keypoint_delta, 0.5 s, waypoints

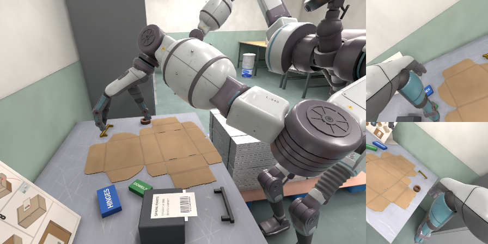R -29 288 1134, 0 100 0, -93 0 -36, 119, tips 21 -14 152, 30 130 154, 6 130 155. L -190 271 575, 0 100 0, 93 0 36, 119, tips 21 13 152, 30 -130 154, 6 -130 154. Base. Camera 496, -1 44 90, 100 2 0

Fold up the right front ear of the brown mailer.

R500500499500499500500499500 L500500499500501500500501500 B492481496
